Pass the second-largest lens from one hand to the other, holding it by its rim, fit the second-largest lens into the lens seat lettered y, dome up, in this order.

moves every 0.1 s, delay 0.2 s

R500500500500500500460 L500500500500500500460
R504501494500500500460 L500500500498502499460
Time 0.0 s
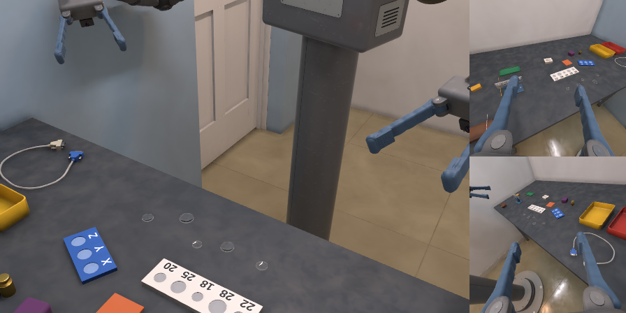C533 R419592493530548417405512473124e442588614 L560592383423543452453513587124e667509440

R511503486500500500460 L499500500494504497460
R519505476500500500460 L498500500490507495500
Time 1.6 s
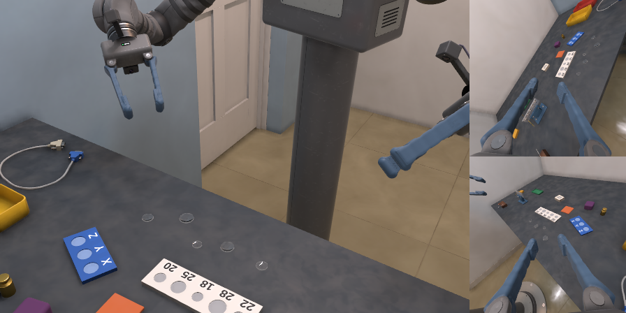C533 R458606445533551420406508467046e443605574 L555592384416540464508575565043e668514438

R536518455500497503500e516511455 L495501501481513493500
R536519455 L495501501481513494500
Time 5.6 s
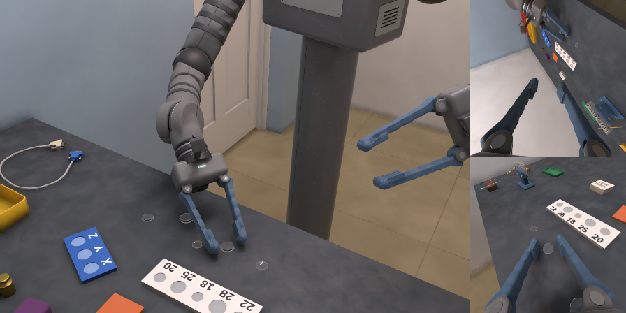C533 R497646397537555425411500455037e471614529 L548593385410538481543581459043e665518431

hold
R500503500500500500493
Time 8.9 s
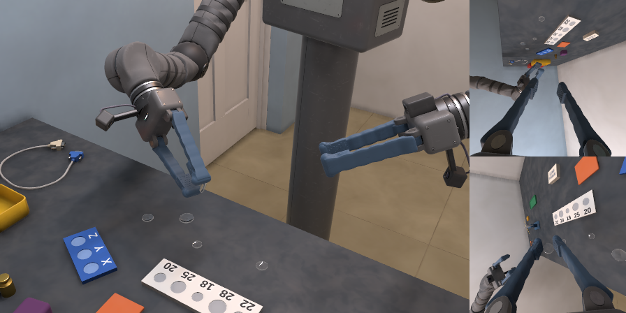C533 R484613397549550428461586533023e470608521 L531593388408539503483467407043e658532420

R492493501512510481500 L482498503479513501500
R493493502512510481500 L481498504479512501500
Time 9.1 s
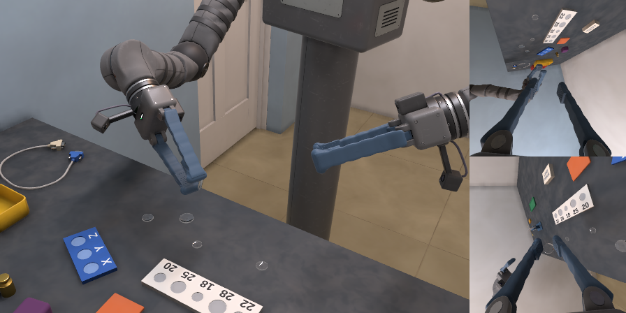C533 R482611397550549429473587542023e470607520 L528592388408539506476456413043e657534418

R493493501512510481500 L480498504479512501500
R493493502512510481500 L479497505478512501500
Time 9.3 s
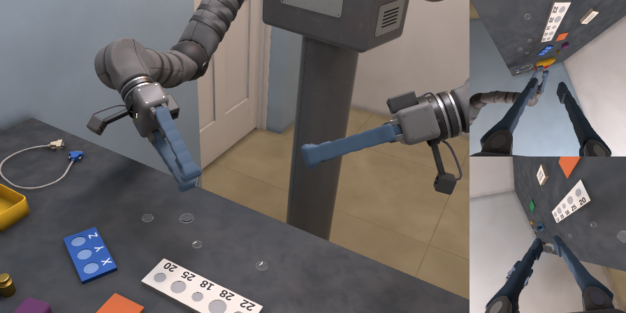C533 R481610398551549429485586549023e470606519 L525592389409540507470446421043e656537416

R492493501512510481500e496495498 L478497504478512502500
R493494502512510482500e494494498 L476497504479512502500
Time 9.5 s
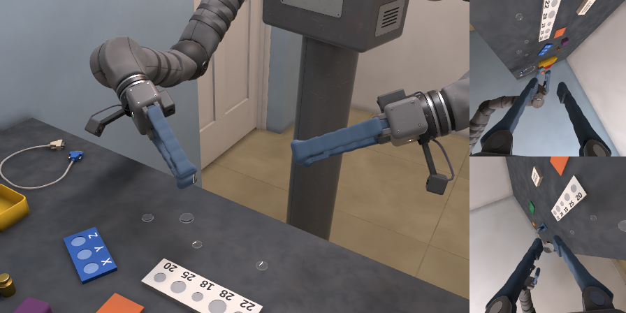C533 R480609398553548430498583556023e470606519 L521592390409540509465436431043e655542415

R492494502513510482500 L474498504479512502500e484542491
R493494502513510481500 L471498504479512502500
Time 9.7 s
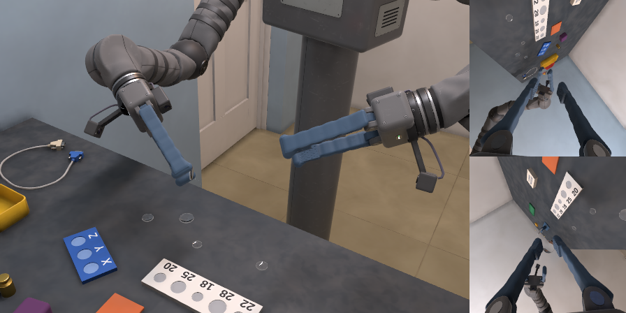C533 R479608398554547430510578561023e469605518 L518591391409541511461428443043e653548414

R493494502513509481500 L469498505478512502500
R493495501513509482500 L467498506478512502500
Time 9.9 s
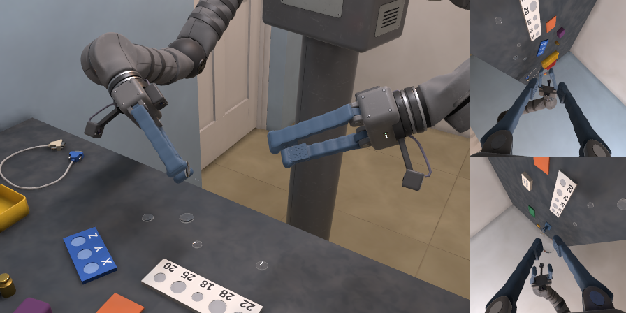C533 R477607399555547431522572566023e469604518 L513591391410541512458421455043e650555412

R493495501513509482500 L465499505478512502500
R493494502513510482500 L462499505478512502500
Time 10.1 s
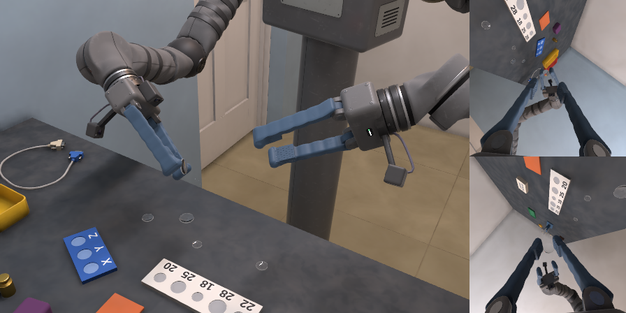C533 R476606399556546431533563570023e468603517 L507591392410542513456416468043e645562410

R493494502514510482500 L459500505478512503500
R492495502514509482500e493493499 L458501505478512503500
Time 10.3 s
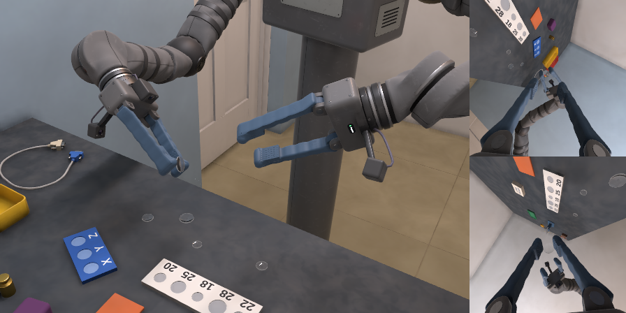C533 R475605399557546432543554572023e468602516 L501591393411543515455412483043e639567408

R492495502514509482500 L458503505479511503500
R491495502514509482500 L459504505479511504500
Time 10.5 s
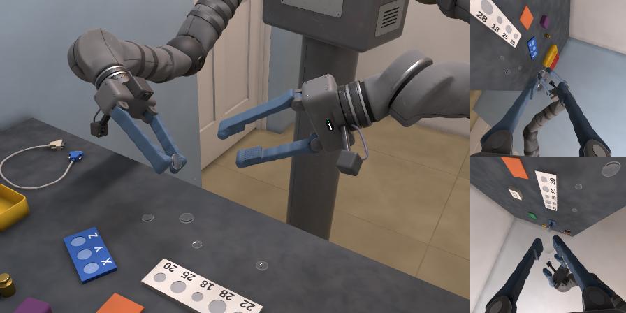C533 R474604399558545432553542574023e468601516 L494591394411543516456410497043e632572406

R491495502513509482500 L462505505480511504500
R492495502513508484500 L469506505482510504500
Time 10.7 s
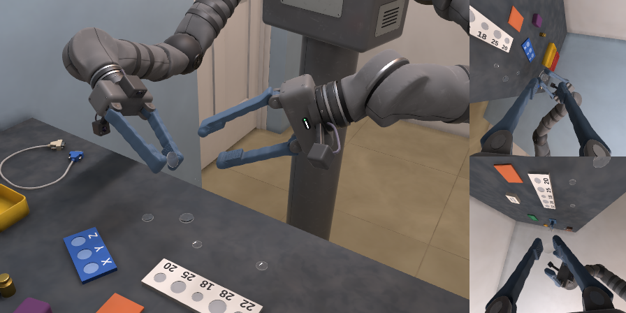C533 R473603400559545433560530574023e466600516 L487591394411543516458410511043e625575404

R492496502512507486500 L475506504485509503500
R492497502510506488500 L482505503488507502500
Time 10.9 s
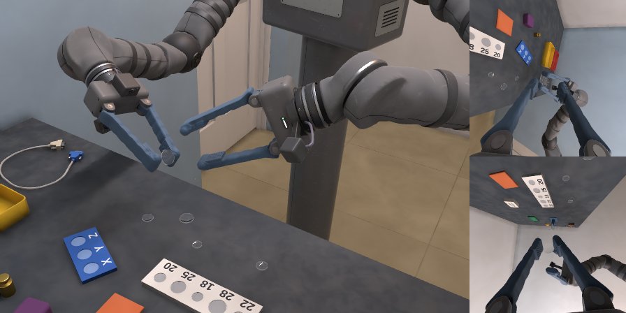C533 R471603400560544433567518572023e466599515 L481592395411543517461411524043e619577403

R491497501508505491500 L487505502491506502500
R493498501505503494500 L492503502
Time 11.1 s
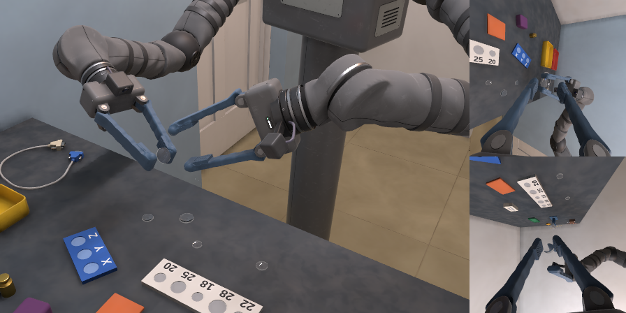C533 R470602400561544434570508571023e465598515 L478593396412543518464413533043e616579402

L497502501497502501500
L499500501
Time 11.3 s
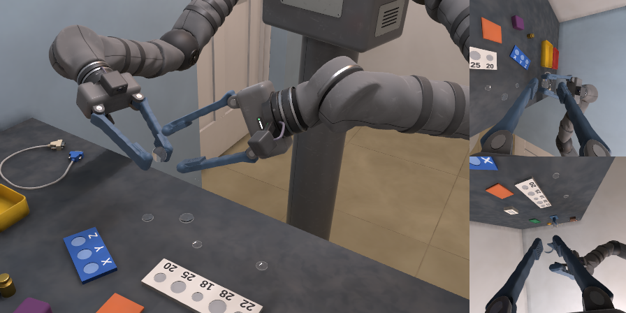C533 R468602400562544434572503569023e465597514 L476594396412543519466414537043e614579402

L500500500
hold
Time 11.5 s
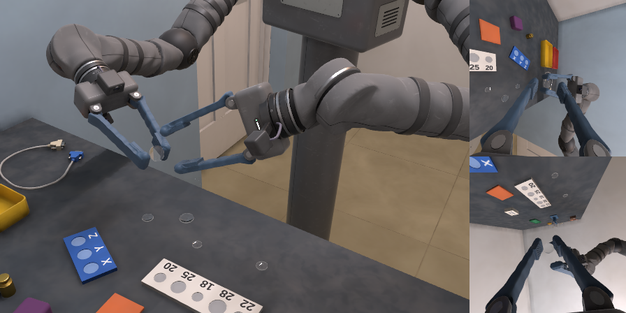C533 R468601401562543434572502569023e465597514 L476594396412543519466414538043e614579402

hold
L493503501500499500492
L487506503
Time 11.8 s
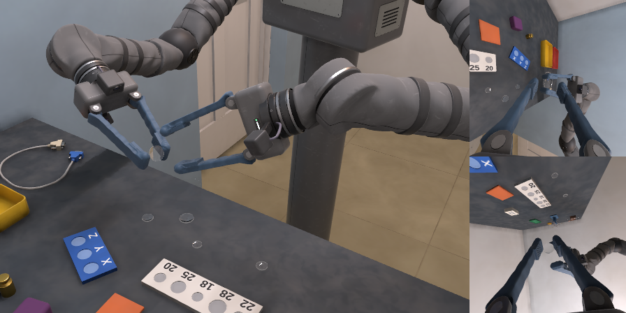C533 R468601401562543434572502569023e465597514 L476594396412543519466414538043e614579402

L483508504
L483508503
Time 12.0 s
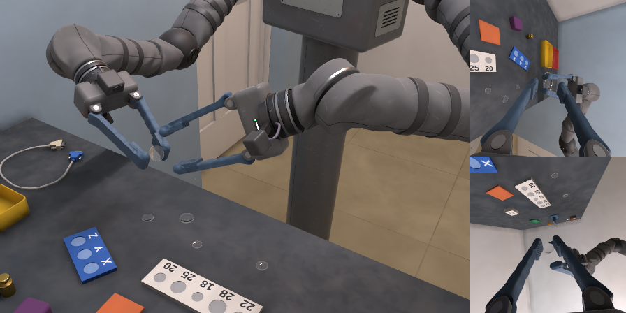C533 R468601401562544434572502569023e465597514 L474595396412543519466414538038e612580402

L486507502500500500500
L488506502
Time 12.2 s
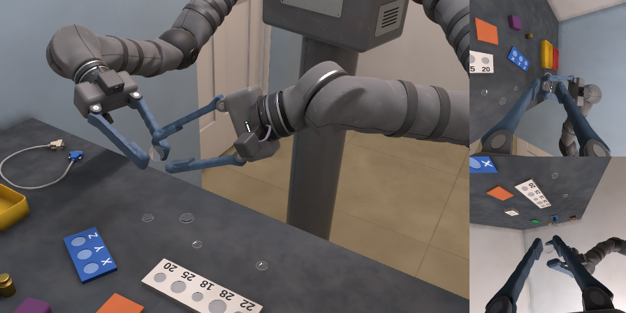C533 R468601401562544434572502569023e465597514 L471596397412543518466414538035e609581402

L491505502
L493504501
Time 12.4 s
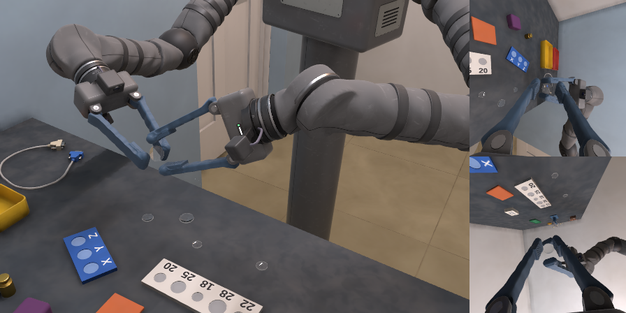C533 R468602401562544434572502569023e465597514 L469597397412543519466414538035e607582402

hold
hold
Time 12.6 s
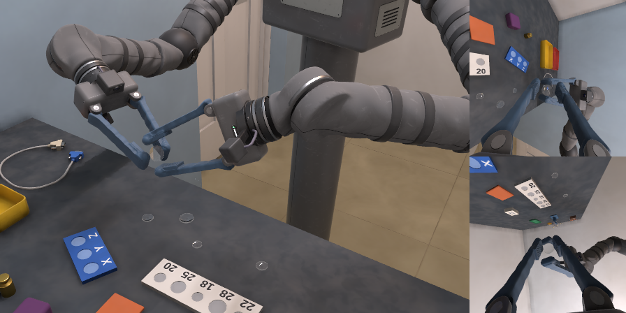C533 R468602401562543434572502569023e465597514 L468598398412543519466414538035e606583402

L499500500
hold
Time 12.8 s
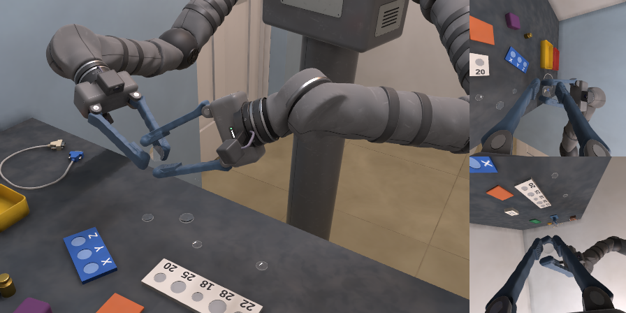C533 R468601401562543434572502569023e465597514 L467598398412543519466414538035e606583402

hold
L500500500500500500486
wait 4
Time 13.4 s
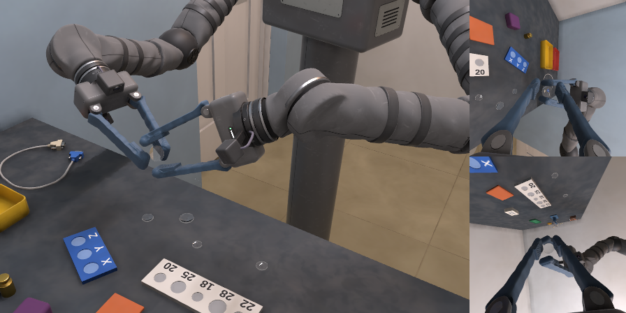C533 R468602401562543434572502569023e465597514 L467598398412543519466414538035e605583402

L500500500
R500500500
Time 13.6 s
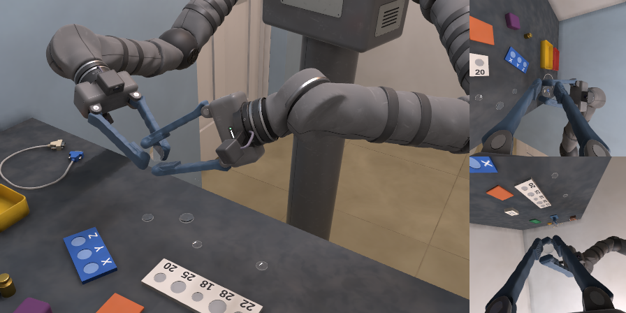C533 R468602401562543434572502569023e465597514 L467598398412543519466414538024e605583402

hold
hold
R500500500500500500523
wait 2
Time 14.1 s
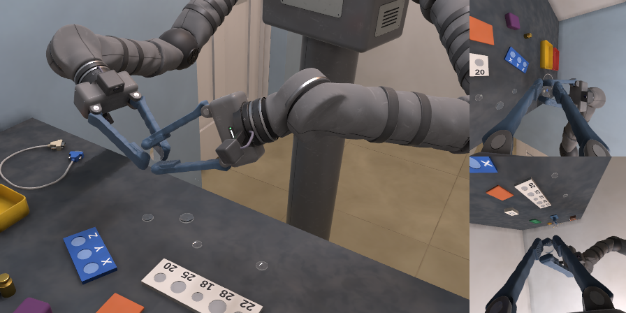C533 R468602401562543434572502569023e465597514 L467598398412543519466414538023e605583402

hold
hold
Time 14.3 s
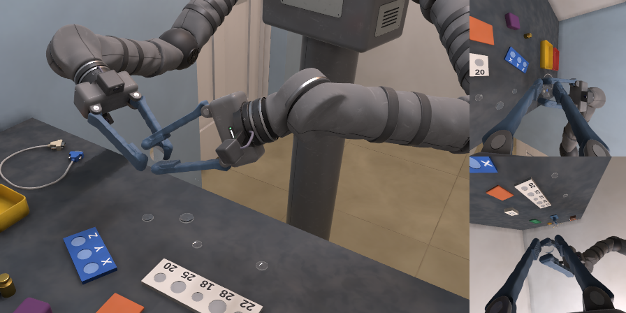C533 R468602401562543434572502569046e465597514 L467598398412543519466414538023e605583402

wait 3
R494496506 L505497499499500499500
R487492514 L509495497497500499500
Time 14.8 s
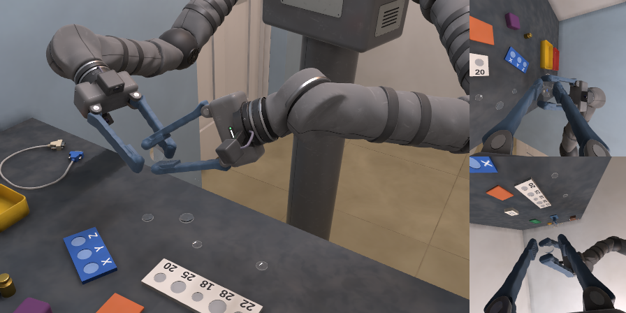C533 R468602401562543434572502569046e465597514 L467598398412543519466414538023e605583402

R479486523 L509495495493499498500
R474483529 L505498495490499497500
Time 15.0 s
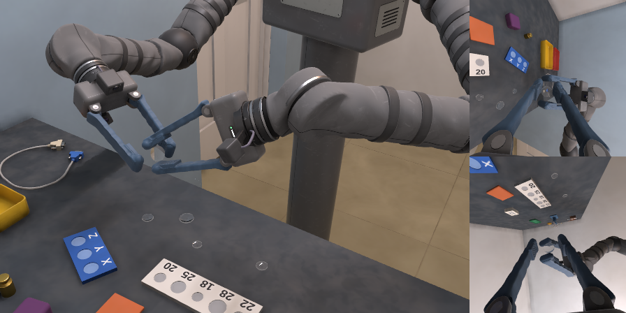C533 R466601402562544434572502569046e463597516 L468597397412544518465415539023e606582402

R468480535 L497503495486499495500
R463478540e475497524 L491506496484499493500
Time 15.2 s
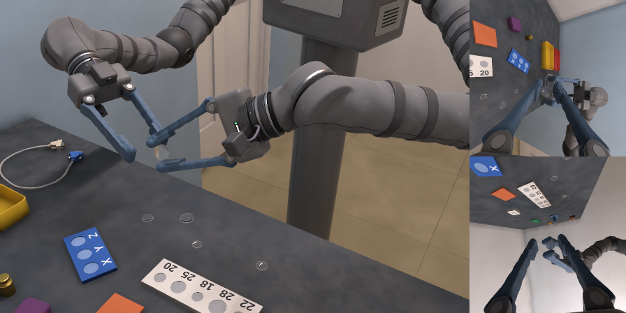C533 R462598407561544434572502569046e460597519 L469597396413546515464417543023e608580401

R459477544e474495526 L485510495481499492500
R458477546 L480512495480499491500
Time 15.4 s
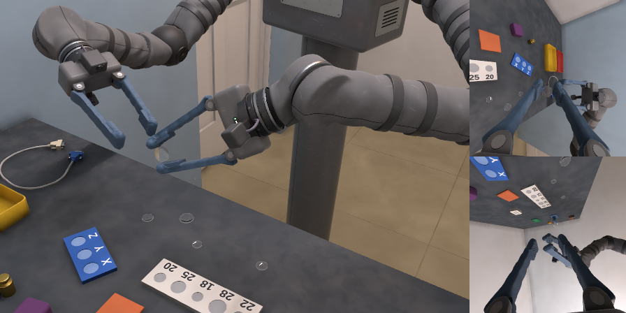C533 R456594413561544434573502569046e456597523 L468598396414550510461423550023e606579401

R457478546 L476515495479499489500
R458479546 L473517496480500488500
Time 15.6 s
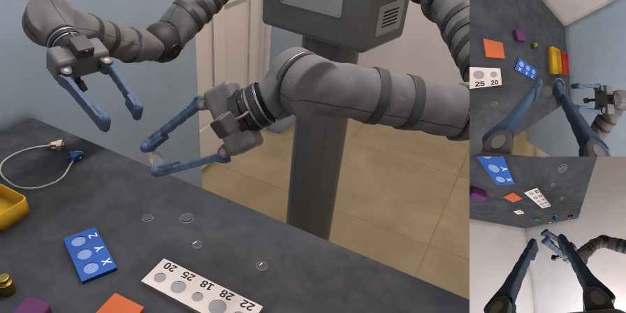C533 R449590421561543434573502569046e451596527 L465600395417555504457431559023e602577400

R461482542 L472519496480501486500
R465485538 L470521497481502485500
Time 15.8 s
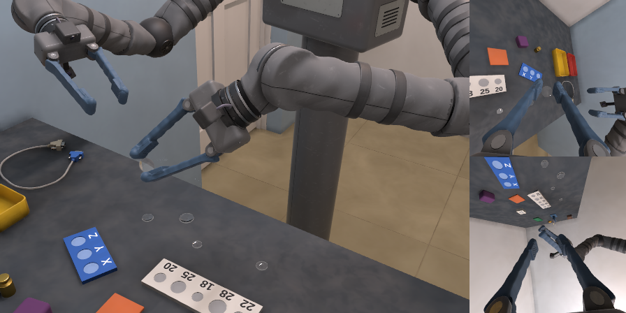C533 R442587428561544434573502569046e446594532 L461603394421561497453442566023e595576399

R471488531 L468523497482502484500
R477490525 L466526497483503484500
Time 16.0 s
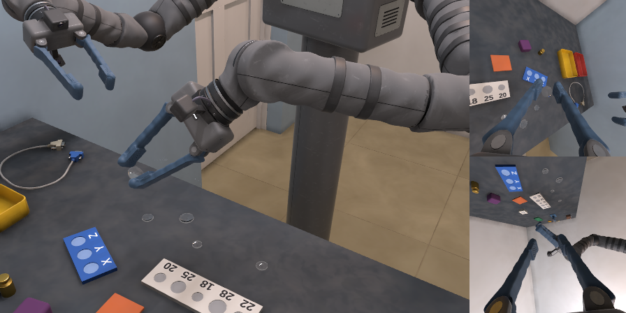C533 R435584435561544434572502569046e442592537 L456606393426567491449453572023e587574399

R486493516 L464529497484504483500
L463533497485505482500
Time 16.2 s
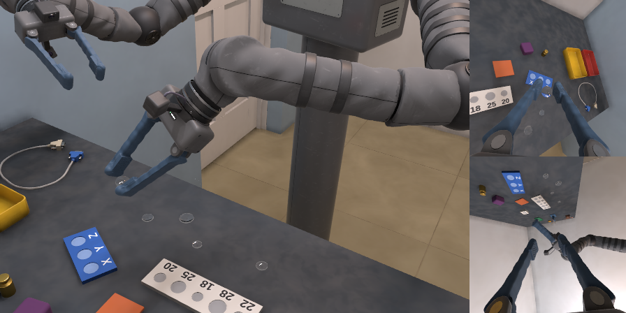C533 R431582440562543434572502569046e440590540 L450610393433572485447466577023e577571399

L463537498487506482500
L464541498489506482500
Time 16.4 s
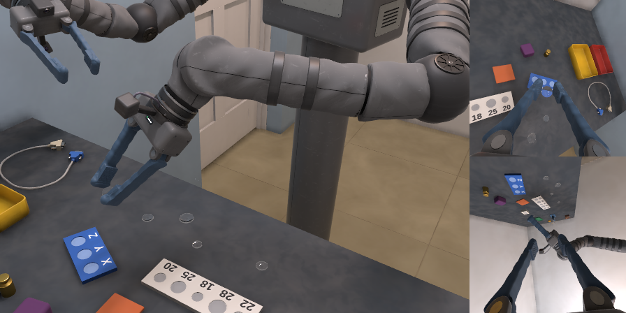C533 R430581441562543434572502569046e439589541 L444616392440577481446478581023e567569402

L470541499492505485500
L476539500494504488500
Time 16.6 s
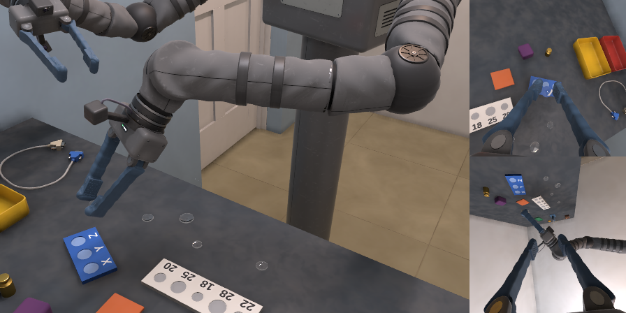C533 R429581442562543434572502569046e438589541 L438623392448582478447489584023e556568406

L485534500
R500500500 L491528500498502496500
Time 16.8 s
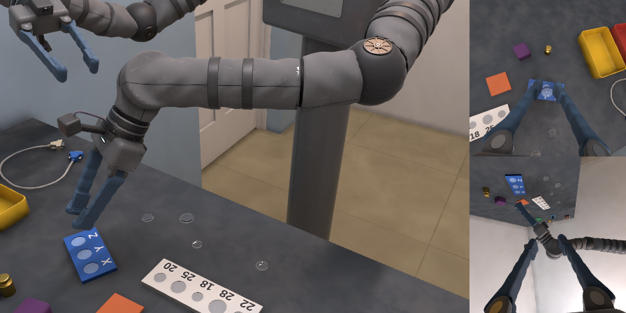C533 R429581442562544434572502569046e438589541 L433629391454585476449497586023e547568411

L496519500
hold
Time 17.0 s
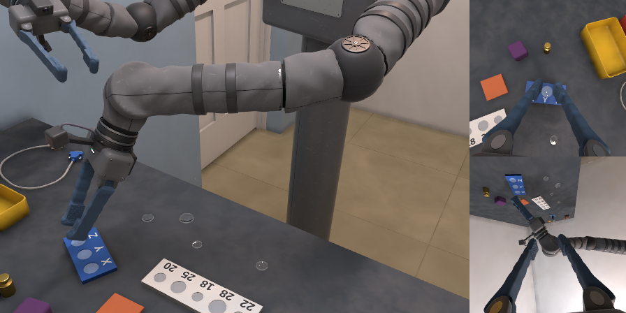C533 R429581442562544434572502569046e438589541 L431634391456586475450499587023e543569414

hold
hold
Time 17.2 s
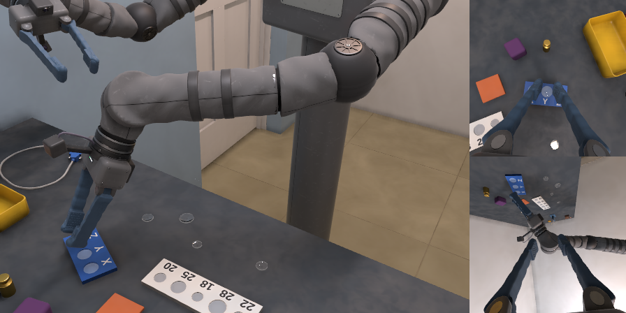C533 R429581442562544434572502569046e438589541 L431637392456587475451500587023e542570415

hold
L501505500
L501510500
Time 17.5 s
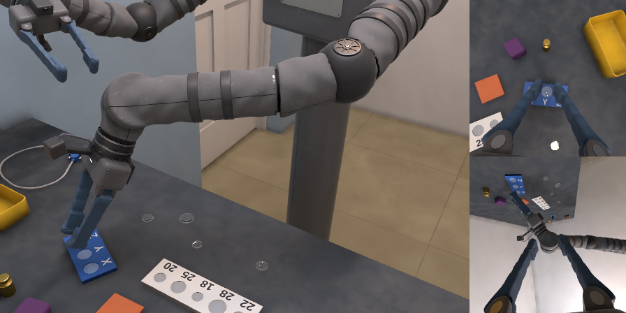C533 R429581442562543434572502569046e438589541 L431637391456586475451500587023e542570415

L501514500
L500514501
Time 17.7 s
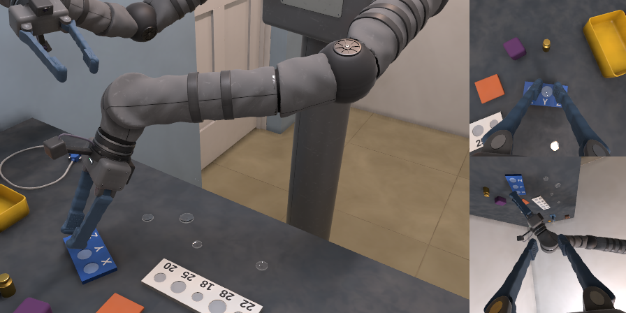C533 R429581442562543434572502569046e438589541 L431637392456586475451500587023e542571416

L500512501
L500510501
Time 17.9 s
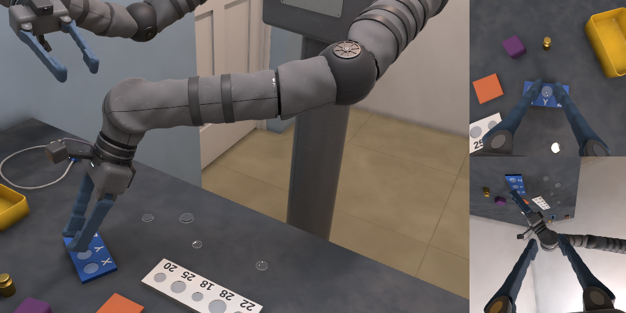C533 R429581442562543434572502569046e438589541 L431640391456586475451500587023e542572416

L500508500
L500507500
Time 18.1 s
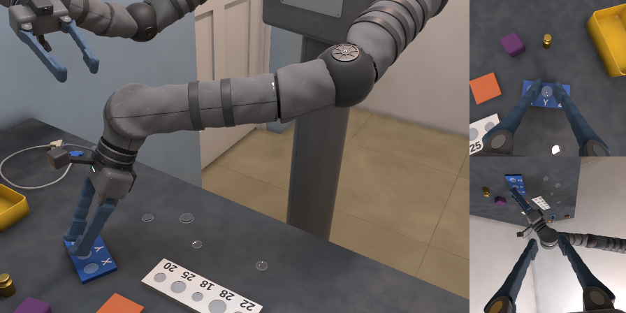C533 R429581442562543434572502569046e438589541 L431642392456586475451500587023e542573417

L500506500
L500505501
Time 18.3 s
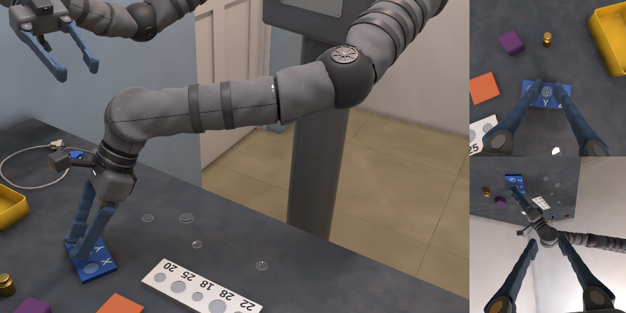C533 R429581442562543434572502569046e438589541 L431643392456586475451500587023e542574417

hold
hold
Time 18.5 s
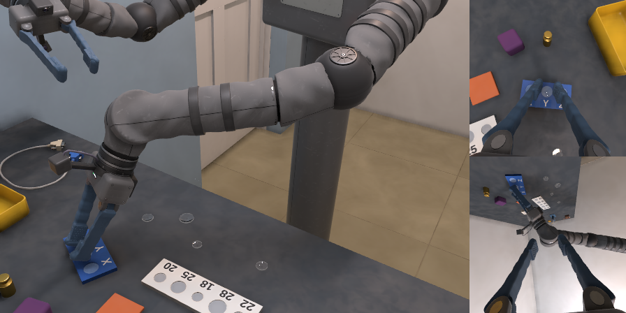C533 R429581442562543434572502569046e438589541 L431644392456586475451500587023e541574417

hold
hold
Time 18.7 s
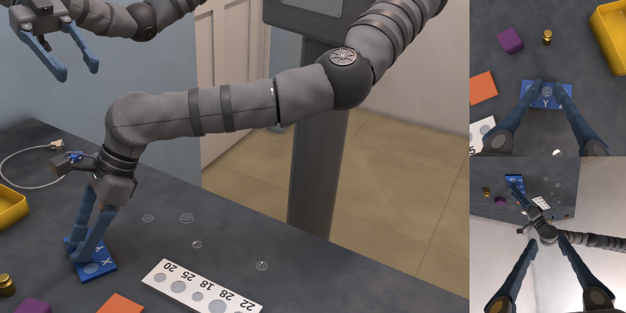C533 R429581442562543434572502569046e438589541 L431645392456586475451500587023e541574417

L500500500500500500508
hold
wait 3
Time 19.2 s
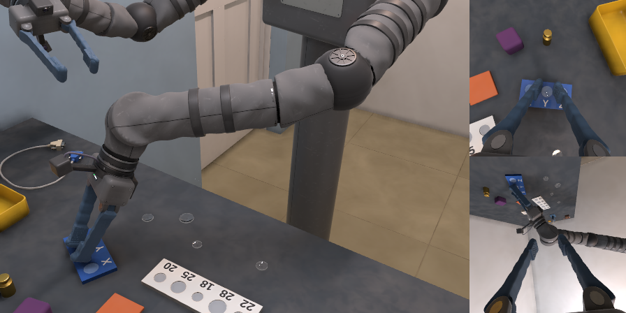C533 R429581442562543434572502569046e438589541 L431645392456586475451500587023e541574417

hold
hold
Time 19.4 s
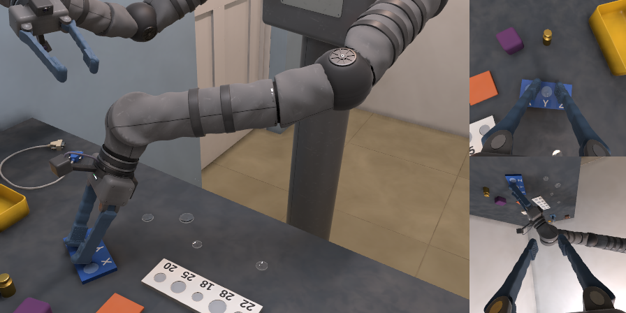C533 R429581442562543434572502569046e438589541 L431645392456586475451500587032e541574417

hold
L501492500
L502482500
